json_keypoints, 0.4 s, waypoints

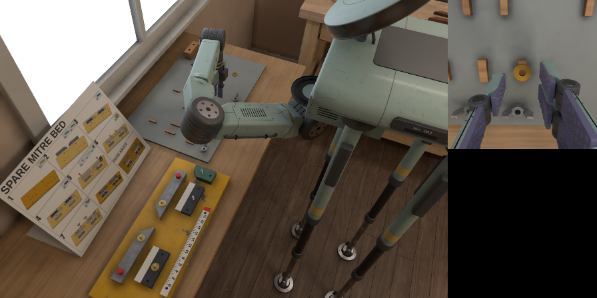R 581 -90 61, 0 1 -100, -1 -100 -1, 36. Base. Camera 160 802 1007, 24 -57 -79, -92 -40 1
{"arm": {"points": [581.4, -90.9, 180.6, 581.7, -62.1, 60.9, 581.0, -117.7, 60.4]}, "base": [0.0, 0.0, 0.000]}

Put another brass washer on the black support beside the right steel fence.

{"arm": {"points": [580.8, -90.1, 152.2, 581.7, -61.9, 32.2, 580.5, -117.5, 32.1]}}
